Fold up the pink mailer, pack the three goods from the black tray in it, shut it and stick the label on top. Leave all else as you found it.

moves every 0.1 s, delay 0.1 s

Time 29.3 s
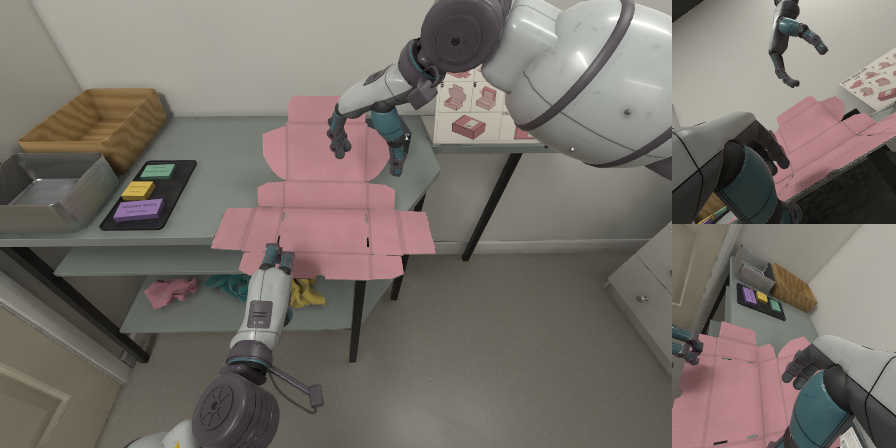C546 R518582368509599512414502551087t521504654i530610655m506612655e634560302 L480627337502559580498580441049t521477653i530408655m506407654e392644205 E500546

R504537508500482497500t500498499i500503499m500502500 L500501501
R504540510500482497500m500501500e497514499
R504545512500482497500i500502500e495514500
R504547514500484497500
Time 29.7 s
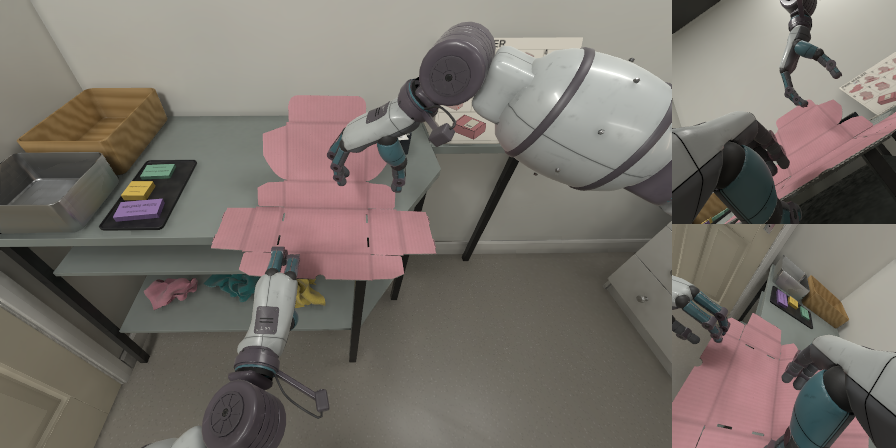C546 R520598372510598516404506526090t521503653i530613654m506613655e633566301 L481627337502559581498581441049t521477653i530408655m506407654e392644205 E500546

R503549514500486498500
R502546513500489499500
R501539509500493499500
R502530506500497499500
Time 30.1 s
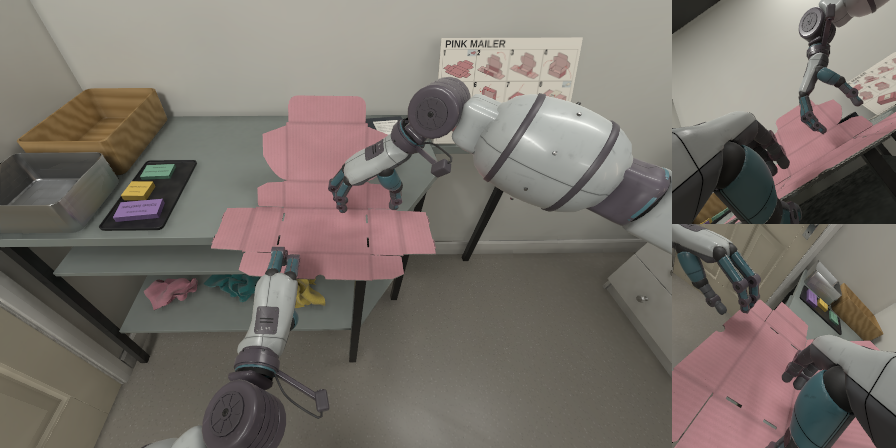C546 R521619378509598517401508507090t521502653i530613655m506613655e629575301 L481628337502559581498581441049t521477653i530408655m506407654e392644204 E500546

R501522502e499506499
R500517500
R499515500
R500517500
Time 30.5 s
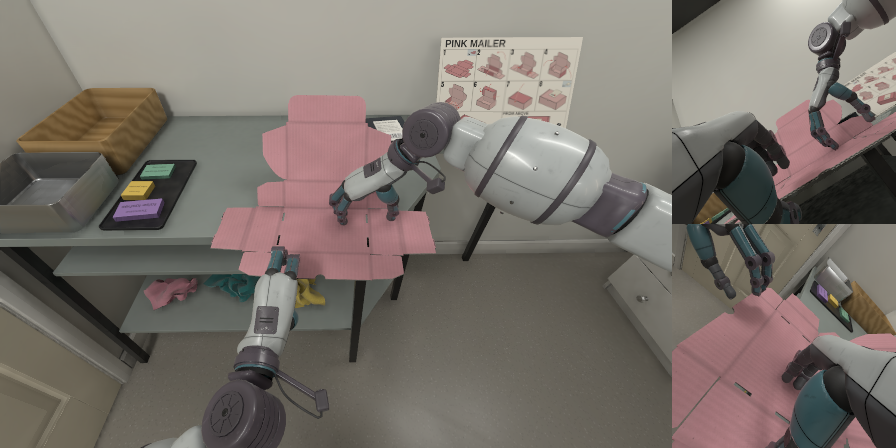C546 R521626379508598518400507505090t521502653i530612655m506613655e629577301 L480627337502559581498581441049t521477653i530408655m506407654e392644205 E500546

R501517501
Ri501503500
Ri501504500
Ri502504500
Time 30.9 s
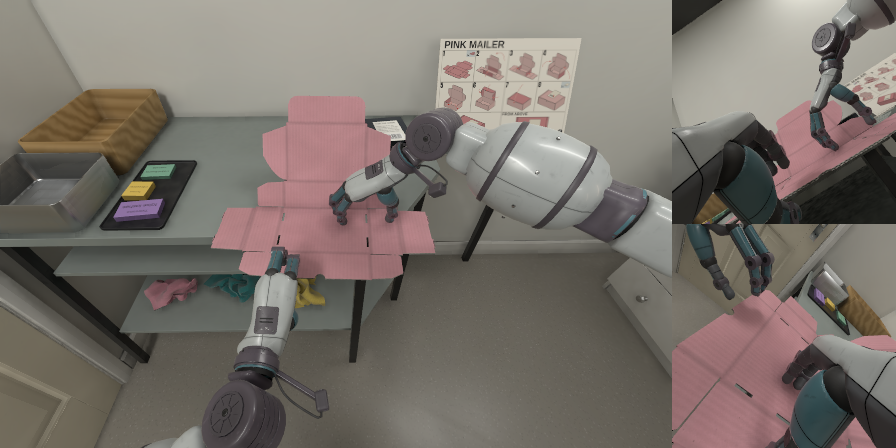C546 R521627379505598518400504505089t521503653i529611654m506613655e629578300 L480627338502559581498581441049t521477653i530408655m506407654e392644205 E500546

Ri502505500
hold
Ri502506500 L500501504
L500502505
Ri502507501
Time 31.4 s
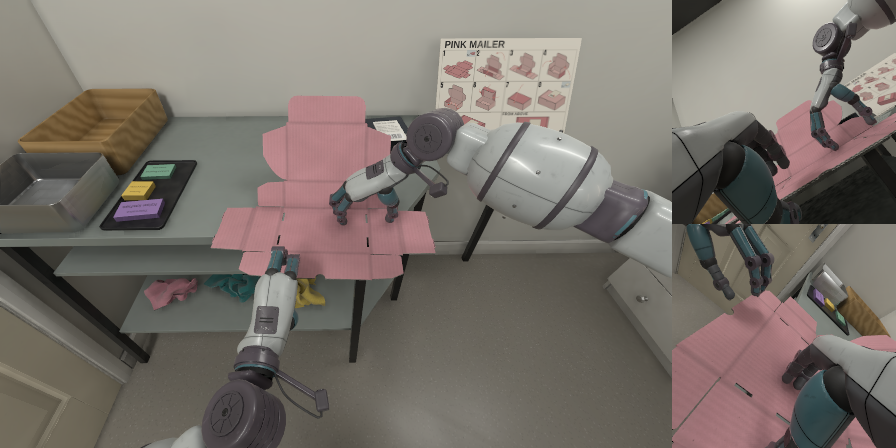C546 R521627379504598518400504505089t521503653i529611654m506613655e629578300 L481627338502559581498581441049t521477653i530408655m506407654e392644206 E500546

hold
hold
Ri502508499
L499501506
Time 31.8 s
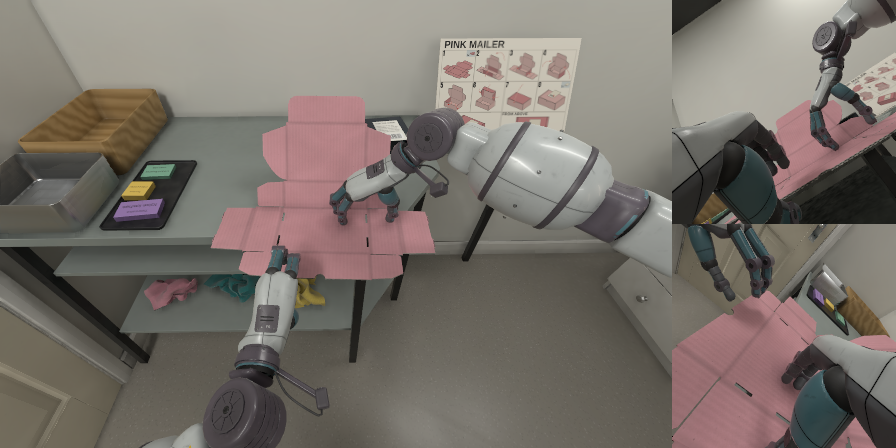C546 R521627379504598518400504505089t521503653i530611655m506613655e629578300 L480627338502559581498581441049t521477653i530408655m506407654e392644206 E500546

Ri502509499 L500501518
L500500528e504503523
L500498529e502502527
Ri502509499 L499493524496500499500
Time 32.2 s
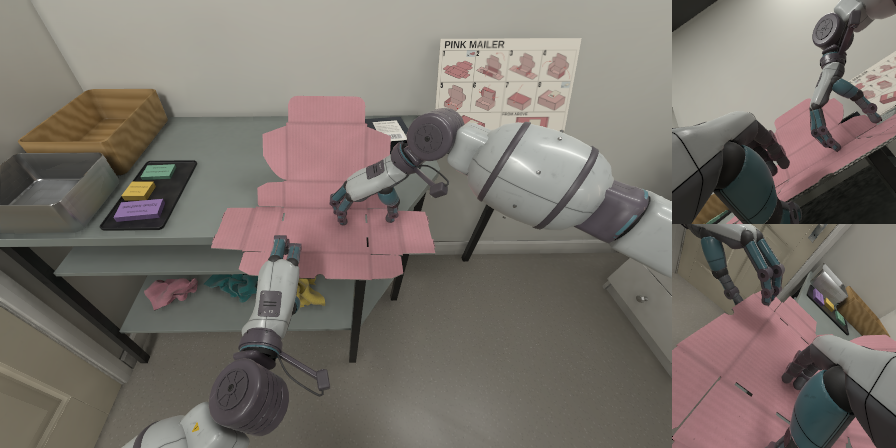C546 R521627379504598518400504505090t521503653i530612655m506613655e629578300 L481627347502559581498581441049t521477654i530408655m506407654e393645214 E500546

L499481517490500500500
Ri502510499 L499472514486500500500t501498500
L501473517483500500500t501496499e500492559
L501477522481500501500t501494499
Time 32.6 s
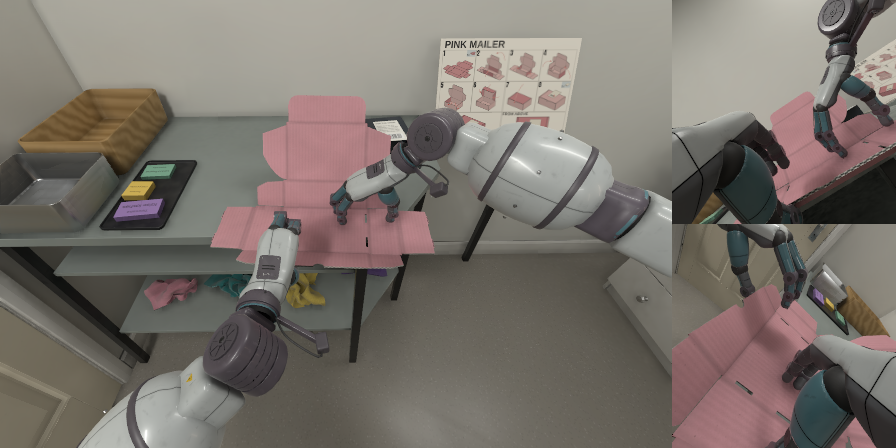C546 R521627380505598518400504505090t521503653i530613655m506613655e630578300 L481618354502573569498569428054t521482654i530408655m506407654e393644233 E500546

L501482526481501501500t501492499
L501487529480501501500t502490499
Ri503506499 L501493532480500501500t502489499
L501499534481499500500t503488499
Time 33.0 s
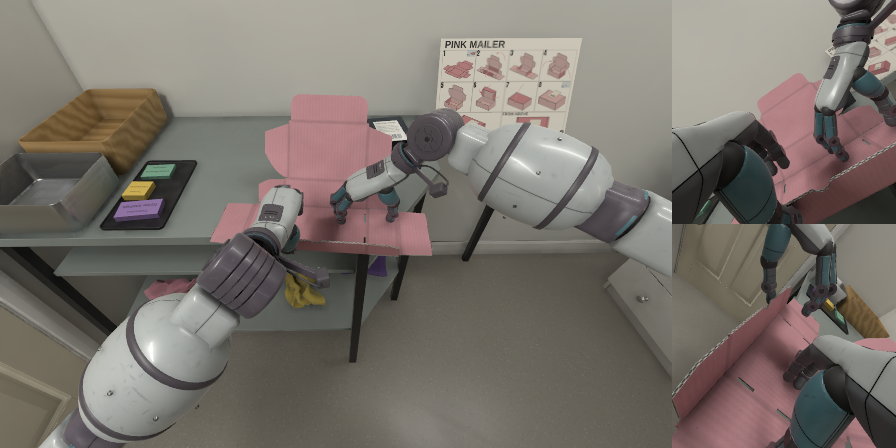C546 R521627380505598518400504505092t521503653i528616654m506613655e630578300 L481613364501589545496545411052t520481653i530408655m506407654e400639259 E500546

Ri504504500 L501506534481499500500t503488499e519486547
Ri505503500 L500510531482500500500
L500510523488500500500t502490499
Ri505502501 L499508514494499500500
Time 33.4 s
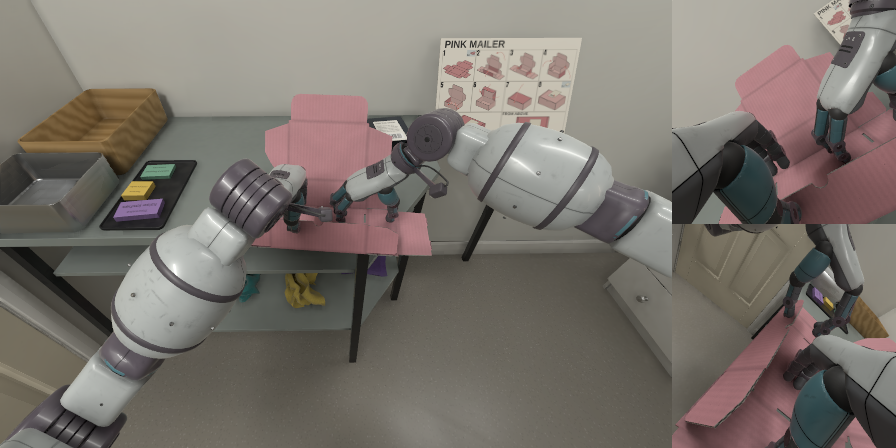C546 R521627380505598518400504506092t521503653i529616654m506613655e630578299 L482616374501597523496523403047t522475653i530408655m506407654e406633275 E500546

Ri505501501 L499505507t501493499
L499501500502500500500t501495499
Ri505501500 L498495488509500500500
Ri505500501 L498490477516499499500t500498500
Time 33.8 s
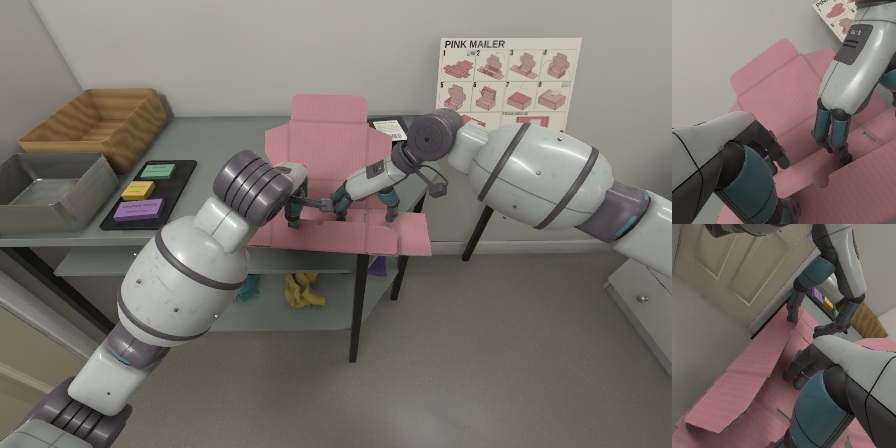C546 R521627380504598518400503506092t521503653i530616654m506613655e630578299 L482614373501597526496526404043t523471652i530408655m506407654e405634273 E500546

L498491471519499499500t500499500
Ri505499501 L498495469519500499500t500500501
L498497470517500499500t499501500e480510455
L492494477513500498500t499502500
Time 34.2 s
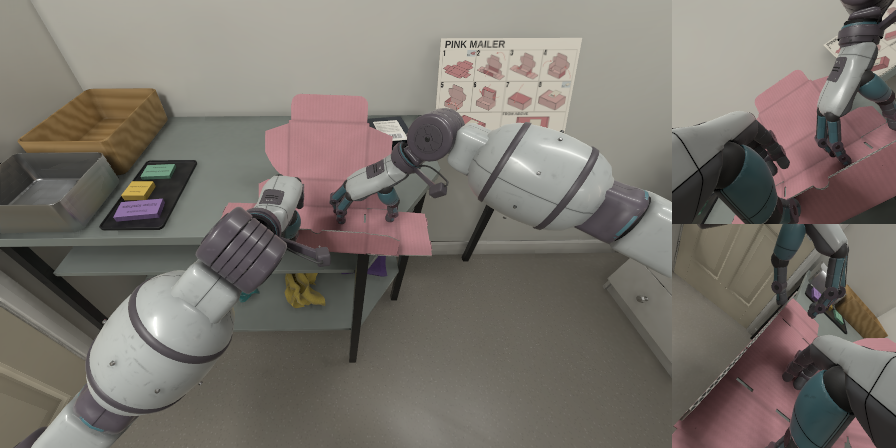C546 R521627380504598518400503506091t521503653i530615655m506613655e630578300 L481610360502586551497551414044t522472653i530408655m506407654e398639256 E500546

Ri505499500 L477487493502502494500t499502500
L464483508492504490500t499503500
Ri505498500 L457487519488505488500e459471504
Ri505497501 L456494524487505488500t500502500
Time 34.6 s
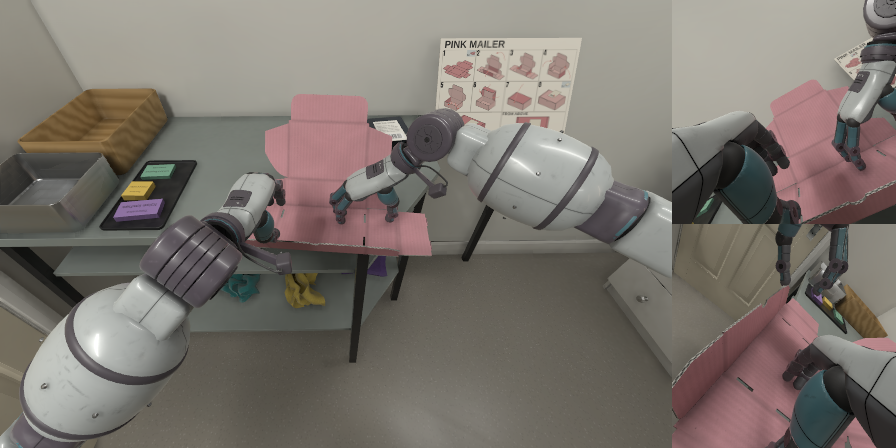C546 R521627380504598518400503506091t521503653i530615654m506613655e630578299 L469604361515588546498547412047t521475653i530408655m506407654e384632252 E500546

L457500528487505487500
L460504532487505487500
R501515498i504497501 L463507536487505487500
L467510539487505487500
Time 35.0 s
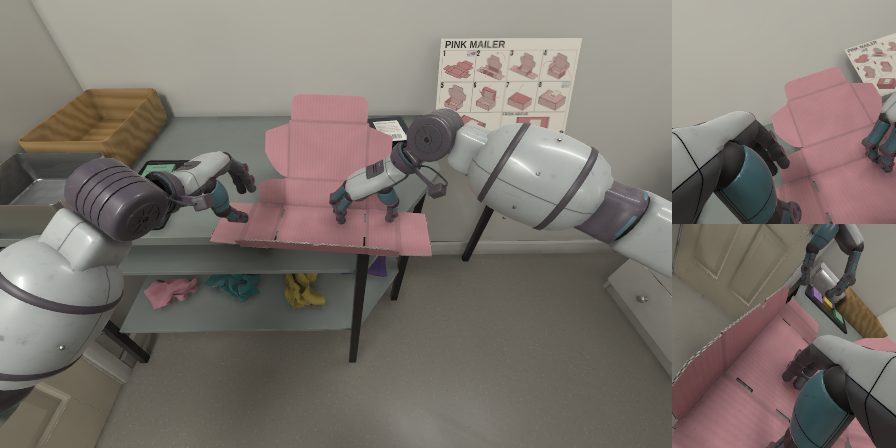C546 R521627380504598518400503506091t521503653i530615654m506613655e630578300 L452605373535590526498529404048t521476653i530408655m506407654e372622255 E500546

Ri504496501 L473513542487505487500
L478516544487505487500
L484518545487505487500
Ri504496501 L491520546488505487500
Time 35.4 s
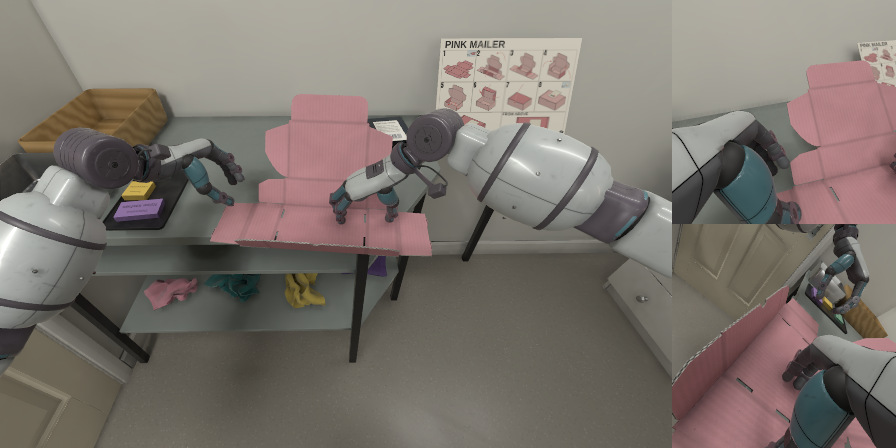C546 R521627380504598518400503506091t521503653i530614654m506613655e630578300 L443610391553584505493509401048t521476653i530408655m506407654e374617266 E500546

Ri504495501 L501522546488505488500
L507520539489504490500
L506512522494502494500
L502505507
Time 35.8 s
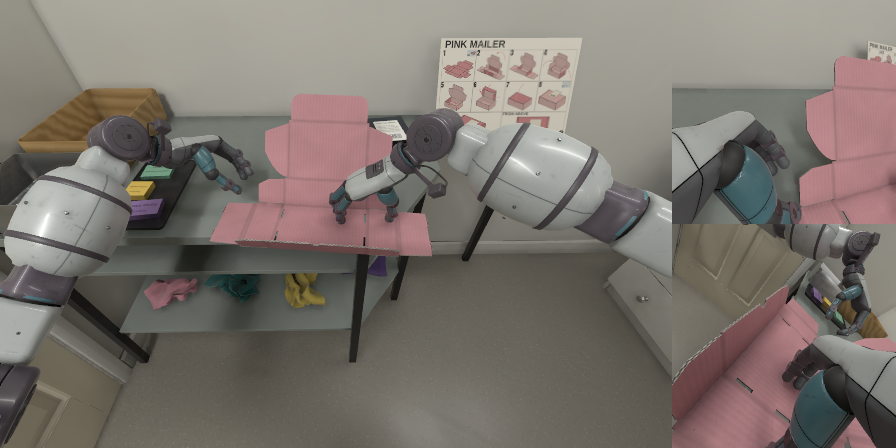C546 R521627380504598518400503506091t521503653i530614654m506613655e629578299 L445617405566575488487496401048t521476653i530408655m506407654e384615280 E500546

hold
Ri504495501
hold
Ri504494502
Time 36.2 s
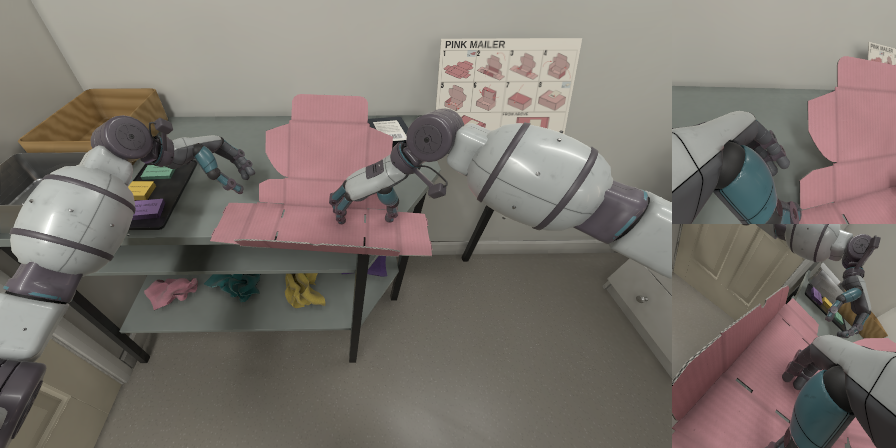C546 R521627380504598518400503506091t521503653i530614654m506613655e630579300 L445617405565575489487496401048t521476653i530408655m506407654e384615280 E500546

L501503502
hold
L500503501
hold
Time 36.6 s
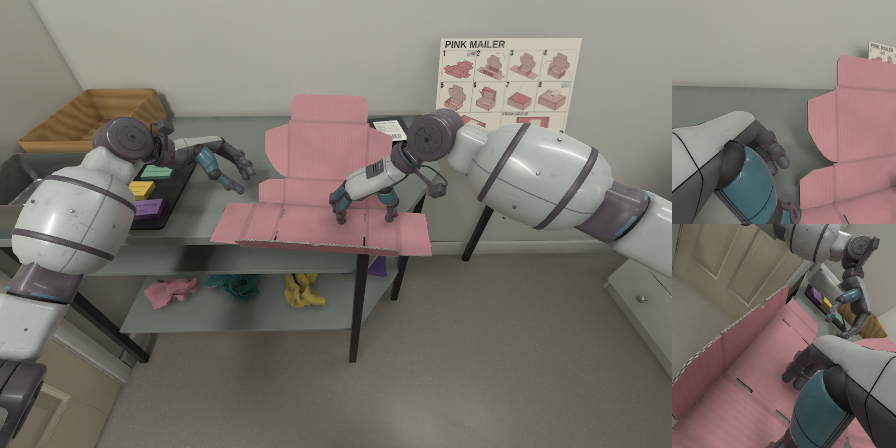C546 R521627380504598518400503506091t521503653i530614655m506613655e630578300 L445617405565575489488496401048t521476653i530408655m506407654e384615280 E500546

Ri504494500
hold
L500508495
L499516486
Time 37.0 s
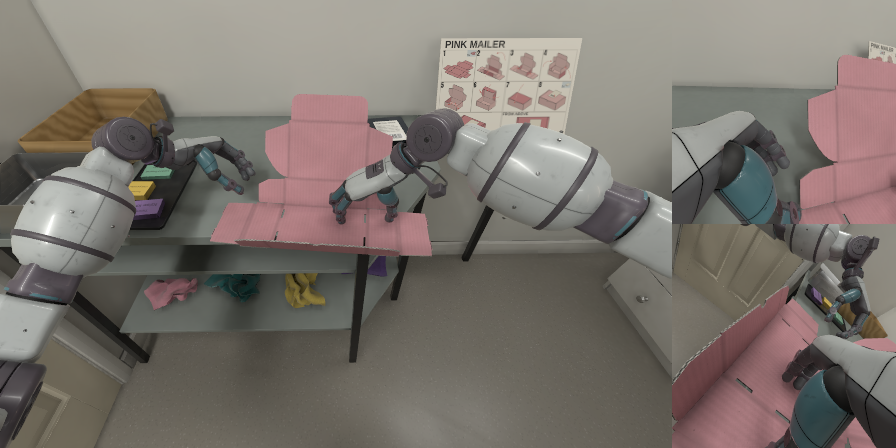C546 R521627380504598518400503506091t521503653i530614654m506613655e630579299 L445618404565575489488496401048t521476653i530408655m506407654e383616279 E500546

L498520482
L498518484
L499513486
L499507485
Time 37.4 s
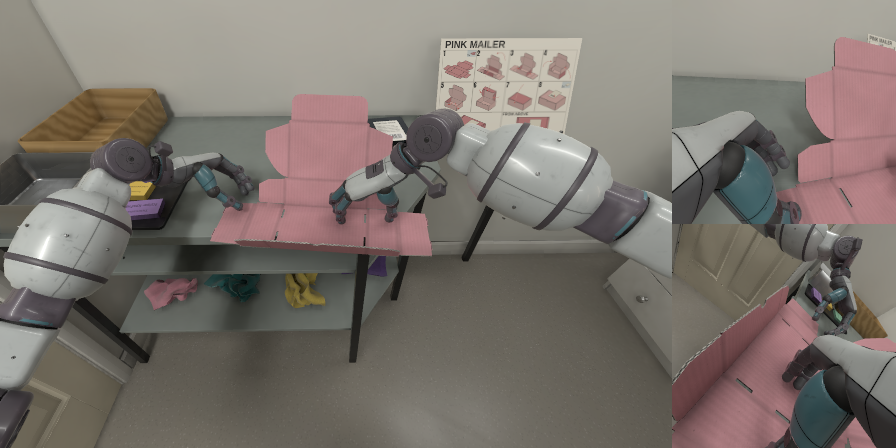C546 R521627380504598518400503506091t521503653i530614654m506613655e630579300 L444625396565575489488497401048t521476653i530408655m506407654e381620270 E500546

Ri504493501 L498503484499498500500
L498503484499495500500
L498503484499494500500
L498503485499494500500m499502500
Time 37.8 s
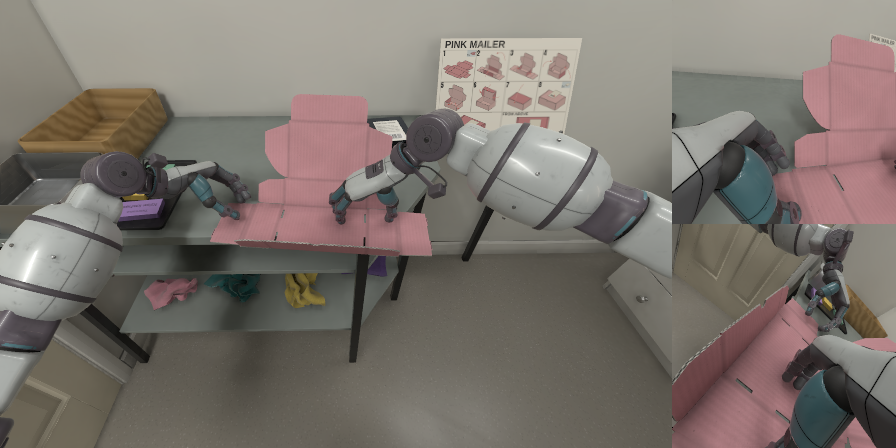C546 R521627380504598518400503506090t521503653i530613654m506613655e630579300 L443625389566575494494497400049t521476653i530408655m506405655e377622262 E500546

L499503490499495500500
Lm499505500
L500501506
Ri502493502 L500498514m499506500
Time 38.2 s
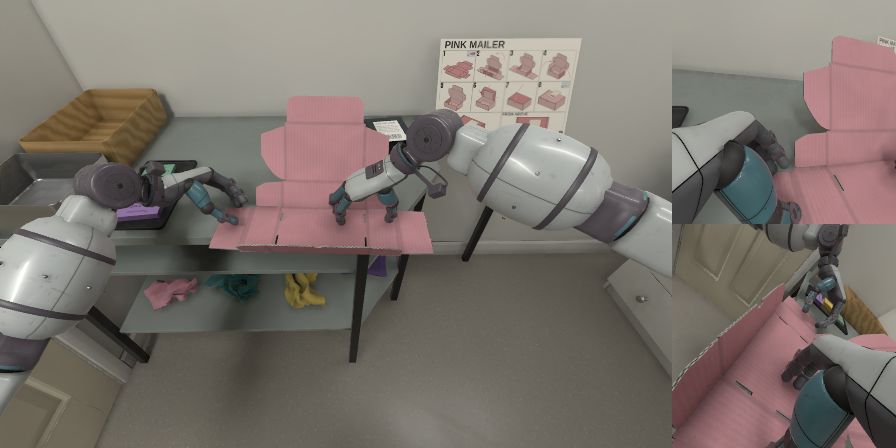C546 R521627380504598518400503506090t521503653i531613654m506613655e630579300 L443625387566575497498497400048t521476653i530408655m506407655e376623259 E500546

L500493521499501500500
L499490525499502500500m500499500
L500488530500503500500
Ri501494501 L500487533500504501500
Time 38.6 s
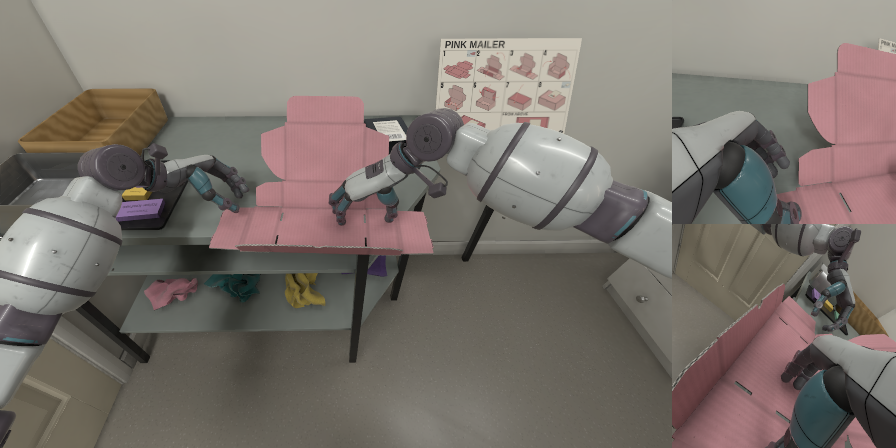C546 R521627380504598518400503505090t521503653i531613655m506613655e630579300 L443620397566575494495496400047t521476653i530408655m505409655e379619270 E500546

Ri501494500 L500491525
L499497512
L499501503500500500500
Ri501494501
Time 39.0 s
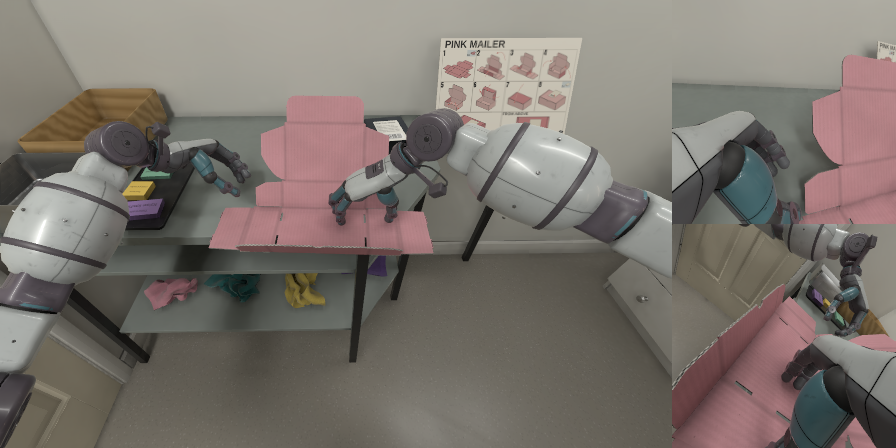C546 R521627379504598518400503505090t521503653i531613655m506613655e630579300 L443617403565575492493496400047t521476653i530408655m505408655e381616277 E500546

L501502502
Ri501495501 L509506504500502500500
L520509506500505500500
L527511502500504500500
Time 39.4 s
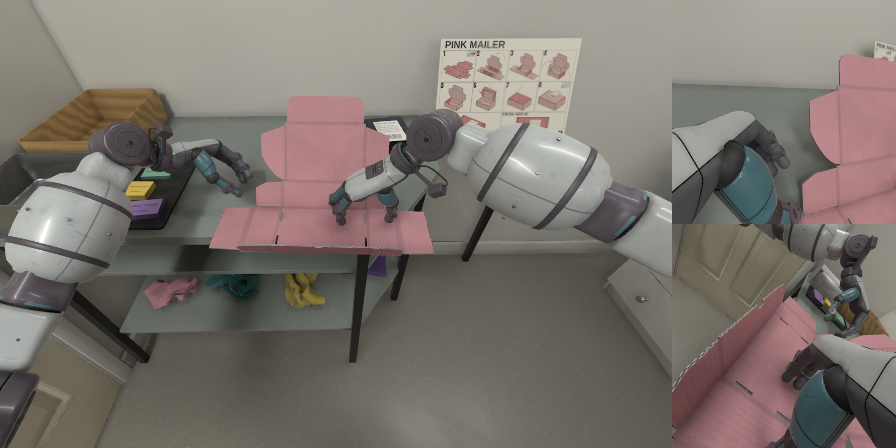C546 R521627379504598518400503505090t521503653i530613655m506613655e630579300 L447619404565575490489496401047t521476653i530408655m505408655e384617279 E500546

L528511494501501499500
L518511482502499497500
L504511473504497495500
L501504468507494497500
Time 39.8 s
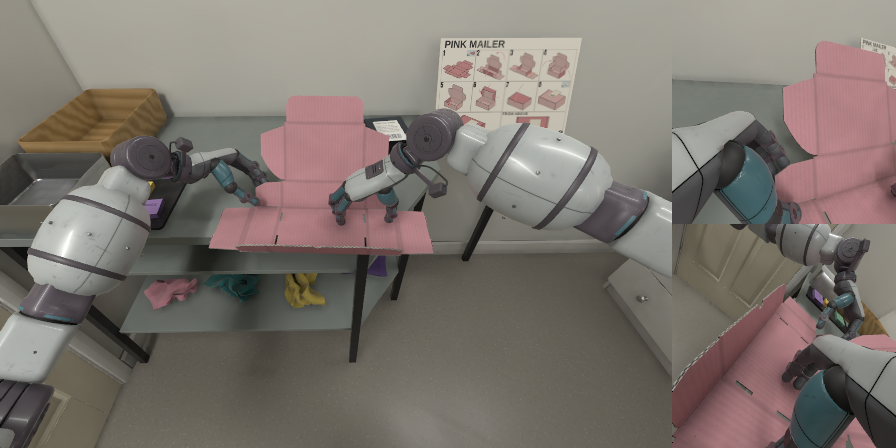C546 R520627379504598518400503505090t521503653i530613655m506613655e629579300 L454623396568573493490500401047t521476653i530408655m505408655e384623271 E500546

Ri501495501 L509495466508492502500
L519490473509490507500
L527491483509488509500
L530493493507487510500i500502499
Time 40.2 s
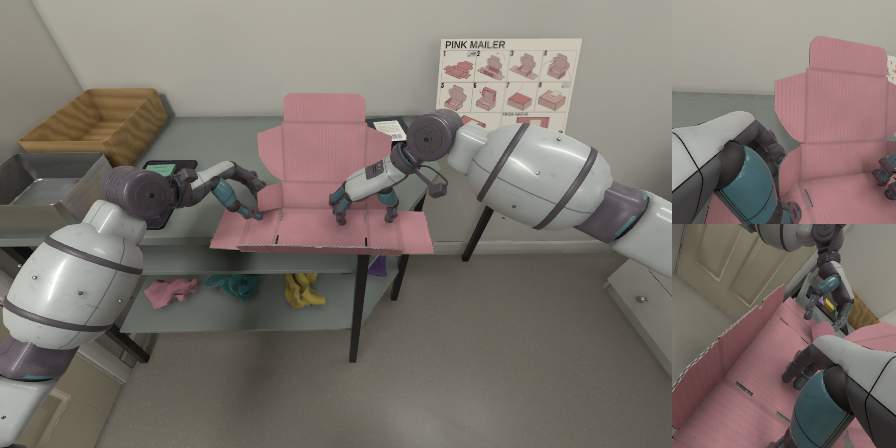C546 R521627379504598518400503505090t521503653i530613655m506613655e630579300 L461619385561578514505514401048t521476653i530407655m505408655e383630257 E500546

L528497499505486510500
L526499504505485511500
L526502507505486512500
Ri501496500 L525505509506488513500
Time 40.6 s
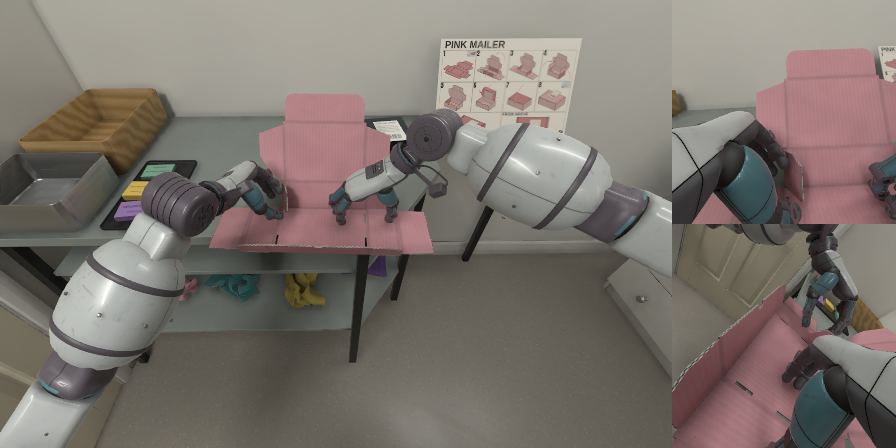C546 R521627379504598518400503505090t521503653i530613655m506613655e630579300 L471618386543584532523524406047t521476653i529408654m505408655e397637260 E500546

L523508511508491514500i501500501
L521511513509494516500
L519513515510496516500
L513511513507497512500
